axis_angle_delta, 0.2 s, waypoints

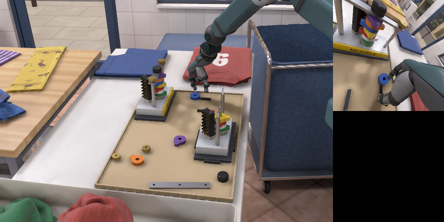R 189 -637 61, -4 22 -97, 17 -96 -23, 31, tips 15 15 124, 15 79 125, 6 44 74. Base. Camera 932 547 805, -38 -77 -52, -88 48 -5

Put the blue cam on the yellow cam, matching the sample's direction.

position: 0.0 0.0 -0.5; gripper: 3.2; thumb: 0.0 0.0 0.0; index: 0.0 0.0 0.0; middle: 0.0 0.0 0.0
base: 0.0 0.0 0.0
